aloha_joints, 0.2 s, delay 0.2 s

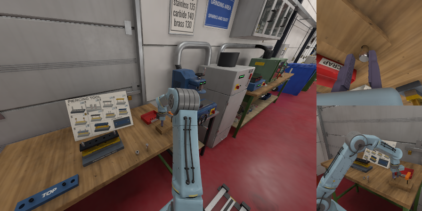R joints 38 32 16 92 -28 67 -93, 536 -251 72, 1 0 -100, -82 57 -1, 28. Torso joints 450. Base. Camera 16 134 585, 73 -49 -48, -56 -83 0
[0.668, 0.560, 0.272, 1.598, -0.492, 1.172, -1.629, 0.38, 0.450, 0.000, 0.000, 0.000]

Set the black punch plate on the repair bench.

[0.669, 0.542, 0.275, 1.589, -0.497, 1.204, -1.646, 0.38, 0.450, 0.000, 0.000, 0.000]
